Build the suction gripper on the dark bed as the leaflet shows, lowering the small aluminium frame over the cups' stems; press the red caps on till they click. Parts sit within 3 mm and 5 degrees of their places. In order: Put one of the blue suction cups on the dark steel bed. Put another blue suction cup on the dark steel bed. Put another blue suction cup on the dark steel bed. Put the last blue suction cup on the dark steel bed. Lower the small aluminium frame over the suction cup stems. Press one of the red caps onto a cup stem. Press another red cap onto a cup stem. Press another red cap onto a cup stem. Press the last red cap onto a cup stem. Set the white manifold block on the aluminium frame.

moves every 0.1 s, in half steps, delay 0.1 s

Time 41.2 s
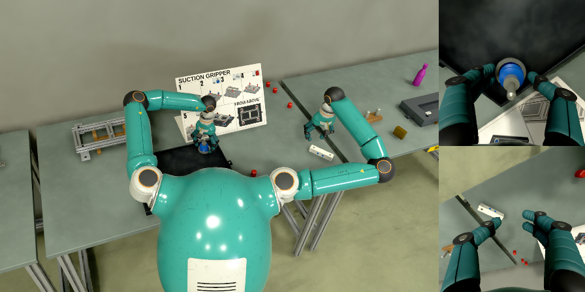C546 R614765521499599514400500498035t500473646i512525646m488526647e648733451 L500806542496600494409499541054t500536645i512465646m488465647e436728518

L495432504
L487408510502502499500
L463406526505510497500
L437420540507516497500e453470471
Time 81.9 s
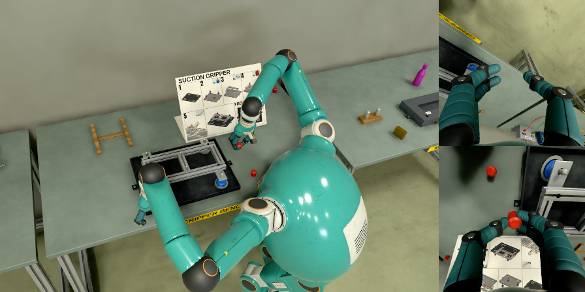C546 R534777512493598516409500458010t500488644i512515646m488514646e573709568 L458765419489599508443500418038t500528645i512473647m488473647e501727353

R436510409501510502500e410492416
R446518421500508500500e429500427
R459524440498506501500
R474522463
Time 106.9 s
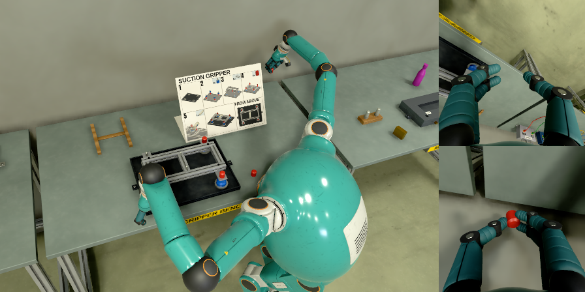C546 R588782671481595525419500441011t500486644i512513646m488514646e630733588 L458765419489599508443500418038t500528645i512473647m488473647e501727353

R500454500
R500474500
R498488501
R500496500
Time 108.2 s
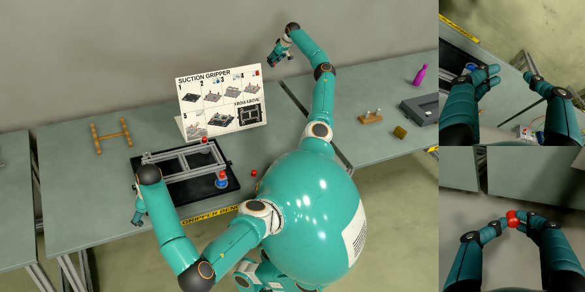C546 R589775667482595525418500443011t500486644i512513646m488514646e627732583 L454765417489599508442500419038t500528645i512473647m488473647e497727350

B500520491
B500523490
B500526488
B500528487
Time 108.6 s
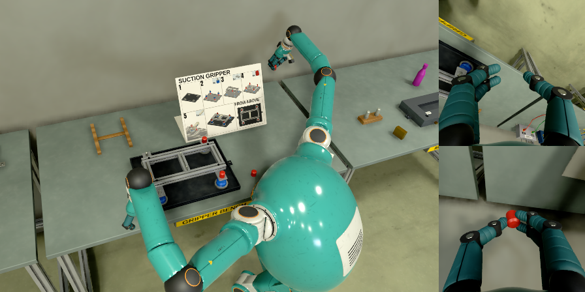C546 R590775658483595526416500445011t500486644i512513646m488514646e626732574 L448765414489599508439500421038t500528645i512473647m488473647e487727345

B500530486
B500532486
B500534485
B501536484
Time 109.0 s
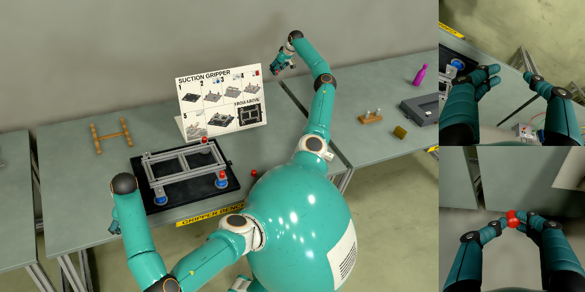C546 R591775647484595527414500449011t500486644i512513646m488514646e623732561 L438765409489599509436500423038t500528645i512473647m488473647e475727339

B501537483
B500537483
B500538483
B500538483
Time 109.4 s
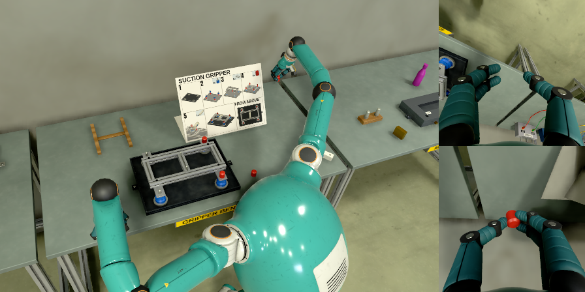C546 R591775633485595528411500454011t500486644i512513646m488514646e619732545 L426765403490599509432500427038t500528645i512473647m488473647e459727332

B500538483
R498500501 B501538483
B501538483
B500537483
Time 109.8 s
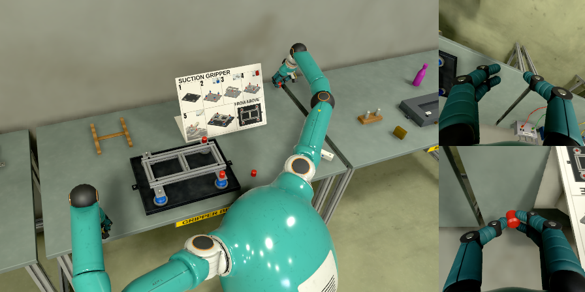C546 R591775620487595528409500458011t500486644i512513646m488514646e614732530 L414765399491599510428500430038t500528645i512473647m488473647e443727325

B500536484
B500534485
B500532486
Rt500528485i500474487m500474487 B500531486
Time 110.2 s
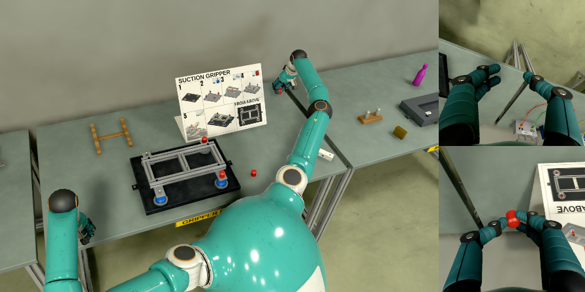C546 R590775607488595529407500463011t500486644i512513646m488514646e609732517 L402765395491599510425500434038t500528645i512473647m488473647e428727320

B501529487
B501526488
B500524489
B500521490
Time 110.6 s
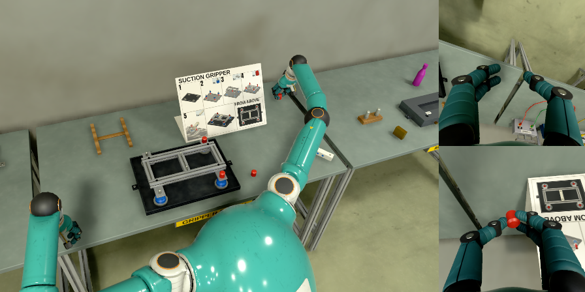C546 R589775597489595530406500466011t500486644i512513646m488514646e604732507 L393765393491599511422500437038t500528645i512473647m488473647e416727317

B500518492
B500515493
B500512495
B500509496
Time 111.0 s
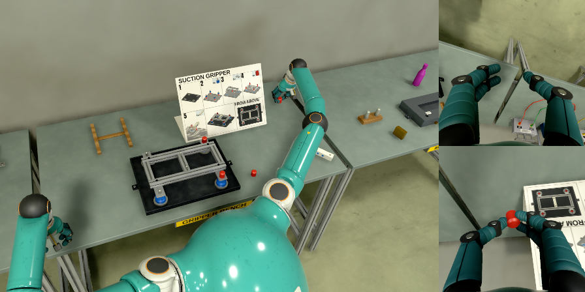C546 R588775592490595530405500468011t500486644i512513646m488514646e601732501 L388765391492599511421500439038t500528645i512473647m488473647e410727315

B500506497
hold
hold
hold
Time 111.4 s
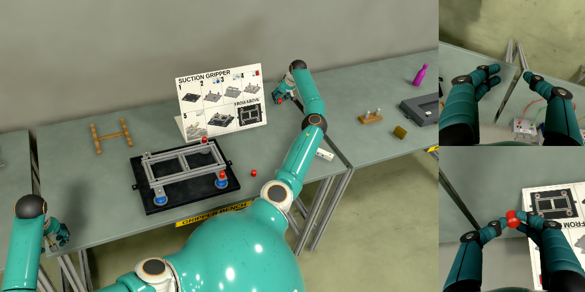C546 R588775591490595530405500469011t500486644i512513646m488514646e601732500 L387765391492599511421500439038t500528645i512473647m488473647e408727315

R485500491
R465500481
R437500468500502500500
R412502457
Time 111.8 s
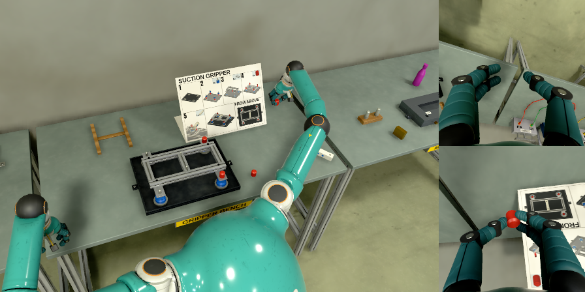C546 R580775587490595530405500470011t500486644i512513646m488514646e604731497 L387765391492599511421500439038t500528645i512473647m488473647e408727315

R395502449500502500500
R391500445498502501500
R388500444498502501500
R388502444498504501500
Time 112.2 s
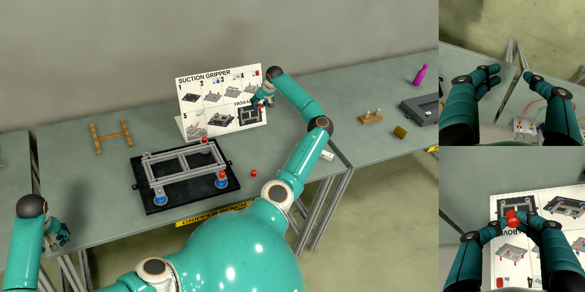C546 R556775575491595530404500471011t500486644i512513646m488514646e605731497 L387765391492599511421500439038t500528645i512473647m488473647e408727315

R390504443e471486513
R391504445498502501500
R389500446500502500500
R389502446500502500500
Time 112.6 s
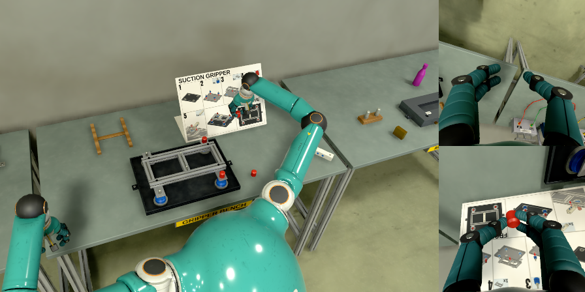C546 R532776563492595531404500473011t500486644i512513646m488514646e597728501 L387765391492599511421500439038t500528645i512473647m488473647e408727315

R391502445498502501500
R391502445498504501500e430484521
R389502446e422480518
R389500446500502500500e416480514
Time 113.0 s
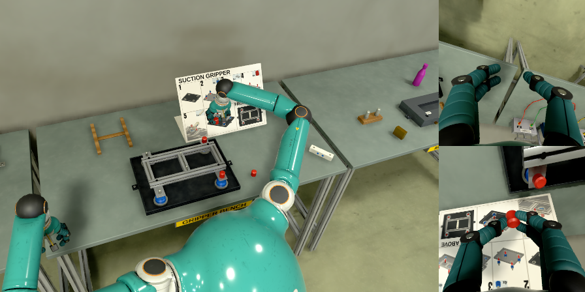C546 R507776550492595530403500476011t500486644i512513646m488514646e581725505 L387765391492599511421500439038t500528645i512473647m488473647e408727315

R390500443500502500500
R391502445500502500500
R389502446498502501500
R389502446498502501500e397488492
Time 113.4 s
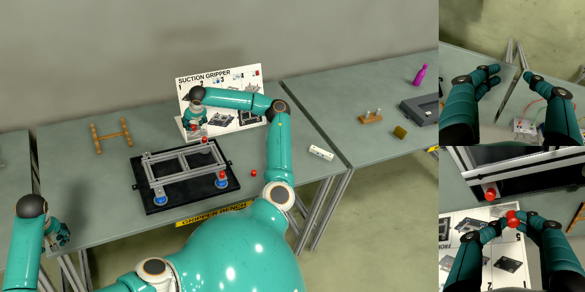C546 R482777538493595530403500477011t500486644i512513646m488514646e560722507 L387765391492599511421500439038t500528645i512473647m488473647e408727315

R391502445500502500500i500474486m500474486
R391502445501502502500
R391508445501502502500
R394514448500502500500e391508464
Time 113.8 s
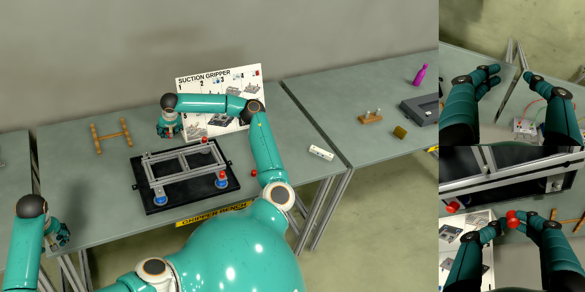C546 R458778526494595530402500479011t500485644i512513646m488514646e536722503 L387765391492599511421500439038t500528645i512473647m488473647e408727315

R408520454500502500500e408510463
R429524465501502502500
R458526480
R481524491
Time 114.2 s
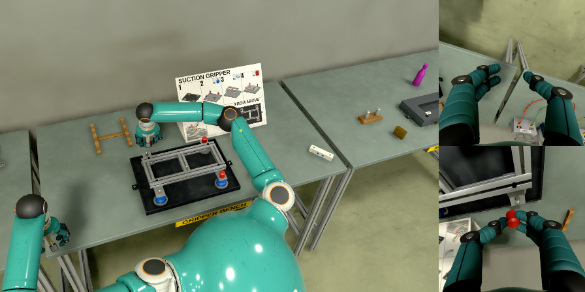C546 R442783518494595530402500481011t500485644i512513646m488514646e520725496 L387765391492599511421500439038t500528645i512473647m488473647e408728315

R494514496
hold
hold
hold
hold
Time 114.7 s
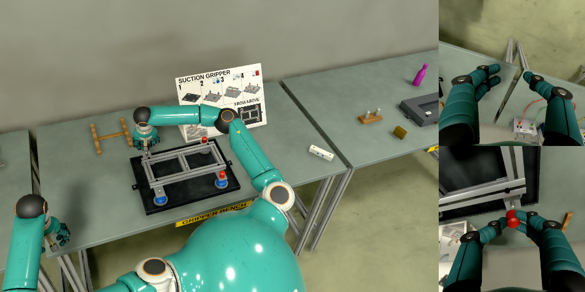C546 R441785517494595530402500481011t500485644i512513646m488514646e520726496 L387765391492599511421500439038t500528645i512473647m488473647e408727315

R499504503495500504500
R500510504491500509500
R500516504489500510500
R499518503491500509500
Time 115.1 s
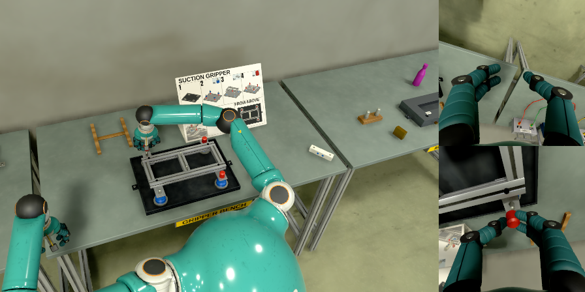C546 R441787518489596525402494481011t500485644i512513646m488514646e522728499 L387765391492599511421500439038t500528645i512473647m488473647e408727315

R498520501
R500520500
R500520500498500501500
R500522500
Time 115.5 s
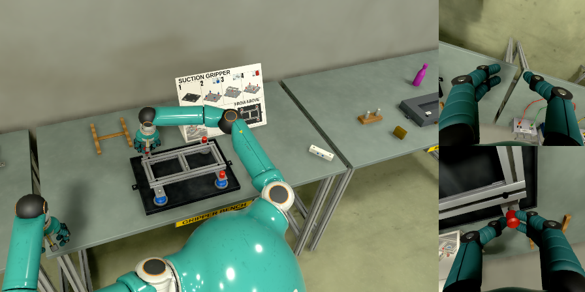C546 R441791518487597522402491481011t500485644i512513646m488514646e523731500 L387765391492599511421500439038t500528645i512473647m488473647e408727315

R501526502
R499522503
R499520503
R499518503
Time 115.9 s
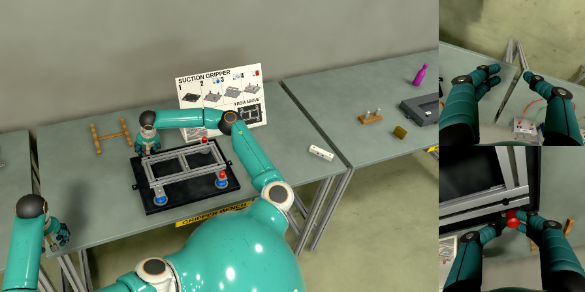C546 R441795518486597522402491481011t500485644i512513646m488513646e523733501 L387765391492599511421500439038t500528645i512473647m488473647e408727315

R499524503e496504500
R500528504
R500528504t500530482i500476488m500476488
hold
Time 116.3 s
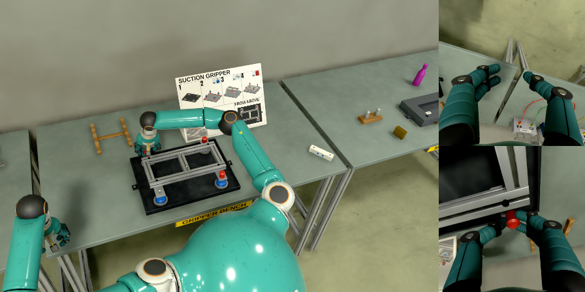C546 R441795518486596523402490481011t500486644i512513646m488513646e523732501 L387765391492599511421500439038t500528645i512473647m488473647e408727315

hold
R500518504
R499510503
R499502503
R499496503
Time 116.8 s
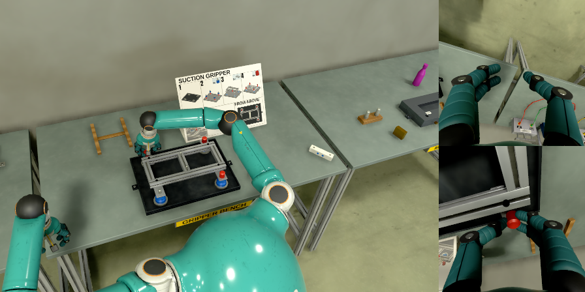C546 R441795518487597522402491481011t500486644i512513646m488514646e523732501 L387765391492599511421500439038t500528645i512473647m488473647e408727315

R498492501
R500490500
R500490500
hold
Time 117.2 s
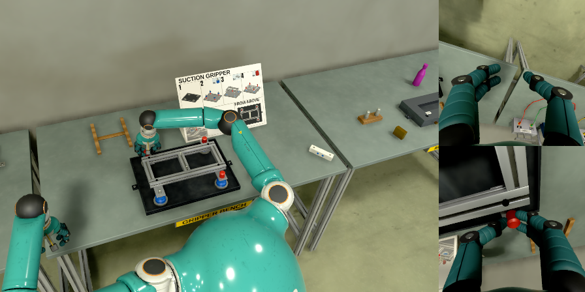C546 R441795518487597522402491481011t500486644i512513646m488514646e523732500 L387765391492599511421500439038t500528645i512473647m488473647e408727315

hold
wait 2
R500502500t500516493i500487495m500487495
R500508500t500501500i500499500m500499500
Rt500499500i500501500m500501500
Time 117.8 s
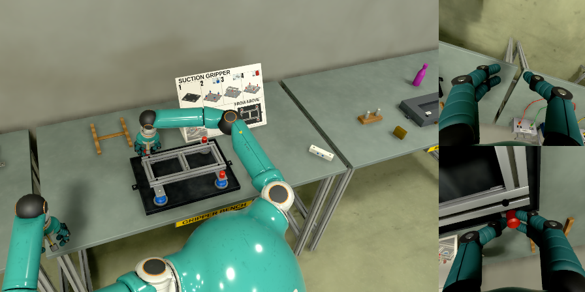C546 R441795518487597522402491481012t500485644i512514646m488514646e523732501 L387765391492599511421500439038t500528645i512473647m488473647e408727315

Rt500498500i500503500m500503500
Rt500497499i500504499m500503499
Rt500494500i500508500m500507500
Rt500492500i500508500m500507500
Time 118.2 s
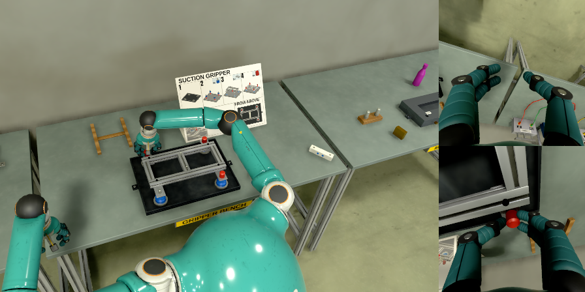C546 R441795518487597522402491481018t500482644i512517646m488517646e523732501 L387765391492599511421500439038t500528645i512473647m488473647e408727315

R500502500t500495501i500505501
hold
R500504500m500501500
hold
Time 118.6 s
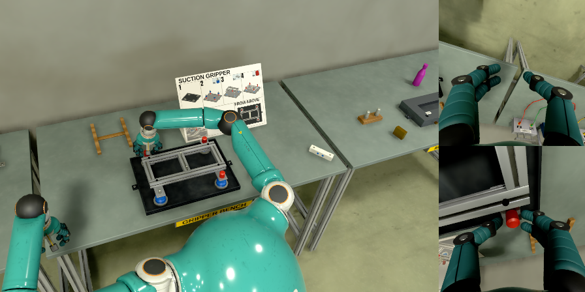C546 R441795518487597522402491481031t500476645i512523647m488523646e523732501 L387765391492599511421500439038t500528645i512473647m488473647e408727315

hold
hold
R502484499
R508464498
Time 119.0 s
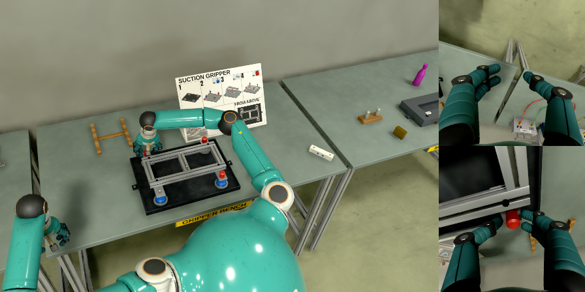C546 R441795518487597522402491481031t500476645i512523647m488523646e523732501 L387765391492599511421500439038t500528645i512473647m488473647e408727315

R530442497499496498500
R557430495497494497500t500498500i500502500m500502500e556458512
R585438494495490498500e582458519
R604458492494488496500e601470524
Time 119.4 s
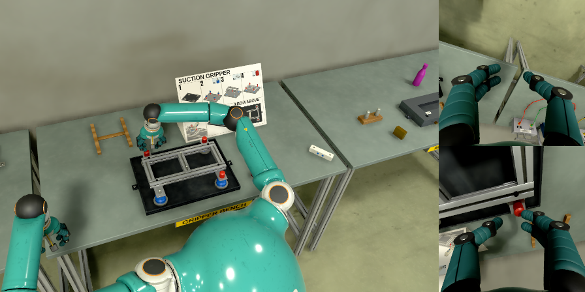C546 R450782517487597521403492478032t500475645i512524647m488524647e535724503 L387765391492599511421500439038t500528645i512473647m488473647e408728315

R615476491493488494500e609482522
R619490491493486494500e611492517
R621498490493486494500
R621500490492486493500
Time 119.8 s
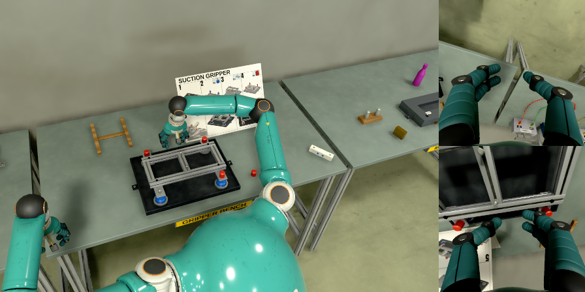C546 R475778515488598515405493469034t500474645i512525647m488525647e561722507 L387765391492599511421500439038t500528645i512473647m488473647e408727315

R621502490492486493500
R619502491492488493500
R619502491494488492500
R619502491494486492500
